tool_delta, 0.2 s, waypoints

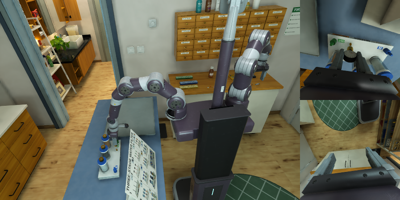R 722 685 1129, 0 100 0, -99 0 -11, 94. L -312 980 860, -9 100 -1, 10 0 -100, 38. Base. Camera 1111, -4 59 81, 100 6 0

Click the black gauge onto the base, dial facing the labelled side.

R500500500 L501503520500499499462 B500500500
